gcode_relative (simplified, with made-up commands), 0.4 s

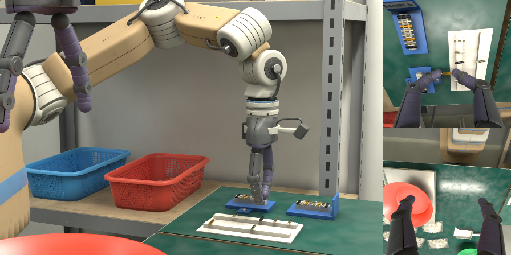R 379 -153 275, 0 0 -100, 0 100 0, 126, tips 0 -74 146, 0 74 147. L 469 381 50, 1 0 -100, -5 -100 0, 20, tips 0 18 146, 0 -19 146. Base. Camera 742 -669 355, -36 92 -16, 93 36 -1

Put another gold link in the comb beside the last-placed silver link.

T2 G91 G1 X-23.1 Y58.2 Z-4.8 A-0.1 B0.0 C0.8 S5.2
